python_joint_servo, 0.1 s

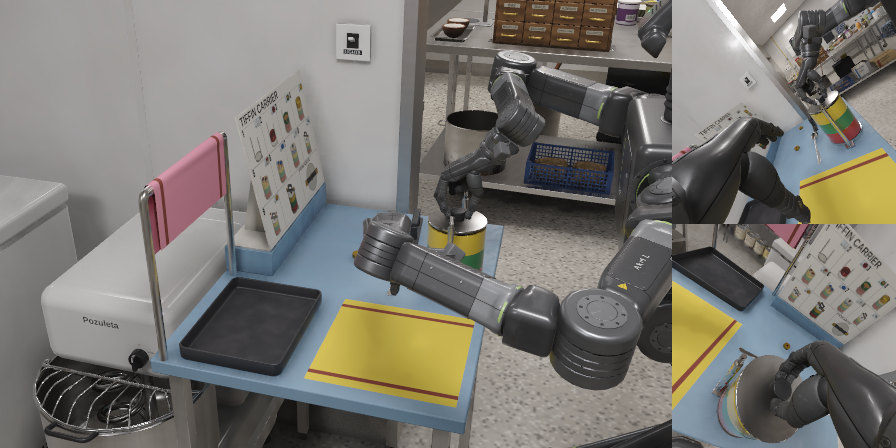R joints 100 28 -91 130 -119 95 -75, 384 -38 993, -1 4 -100, 100 -5 -1, 23, tips 14 26 124, 23 64 125, 6 64 125, -10 43 56, -22 42 51. L joints 69 71 -62 94 144 -64 -71, 449 249 1029, 9 -49 -86, -15 85 -50, 96, tips 15 12 123, 21 -106 124, 4 -106 125, -13 -107 122, -28 -104 102. Torso joints 282. Base. Camera 234 1314 1642, 26 -85 -45, -96 -29 0
right.servo_j([1.753, 0.482, -1.593, 2.261, -2.077, 1.652, -1.314])
right.gripper.move(0.023)
right.move_thumb(0.014, 0.026, 0.124)
right.move_index(0.023, 0.064, 0.125)
right.move_middle(0.006, 0.064, 0.125)
right.move_ring(-0.010, 0.043, 0.056)
right.move_little(-0.022, 0.042, 0.051)
left.servo_j([1.203, 1.236, -1.085, 1.648, 2.508, -1.114, -1.240])
left.gripper.move(0.096)
left.move_thumb(0.015, 0.012, 0.123)
left.move_index(0.021, -0.106, 0.124)
left.move_middle(0.004, -0.106, 0.125)
left.move_ring(-0.013, -0.107, 0.122)
left.move_little(-0.028, -0.104, 0.102)
torso.move(0.282)
base.move(0.000, 0.000, 0.000)

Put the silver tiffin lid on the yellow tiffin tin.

right.servo_j([1.748, 0.482, -1.599, 2.263, -2.087, 1.650, -1.311])
right.gripper.move(0.008)
right.move_thumb(0.015, 0.042, 0.119)
right.move_index(0.022, 0.056, 0.123)
right.move_middle(0.006, 0.056, 0.122)
right.move_ring(-0.010, 0.042, 0.056)
right.move_little(-0.021, 0.041, 0.052)
